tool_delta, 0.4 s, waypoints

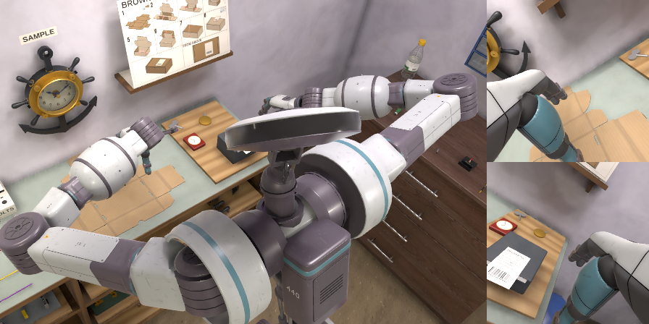R 250 1219 1315, -9 99 7, -60 -11 79, 119, tips 21 -14 152, 30 130 154, 6 130 155. L -240 1215 1088, 0 100 0, 63 0 -77, 119, tips 22 14 152, 30 -130 154, 6 -130 154. Base. Camera 1367, 8 74 67, 99 -11 0

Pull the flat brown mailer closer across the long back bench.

R659540499501508468500t500500500i500500500 L500500500 B500500500
